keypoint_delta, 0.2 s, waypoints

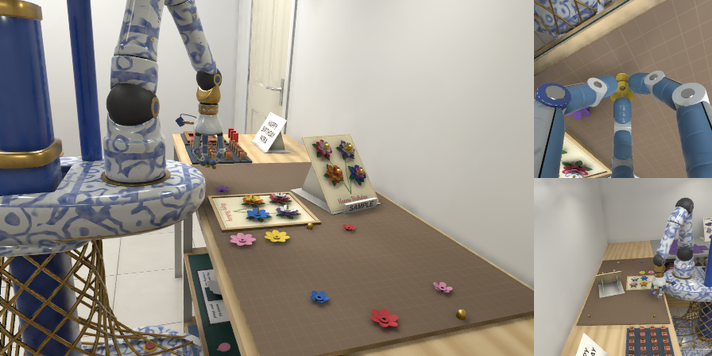R -164 328 1102, 0 100 0, 65 0 76, 15, tips 0 -14 146, 14 7 146, -15 8 146. Base. Camera 402, 2 32 95, 100 -7 0

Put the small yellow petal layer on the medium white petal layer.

R529476473510500512492500489t500502499i496499498m503498498 B500500500
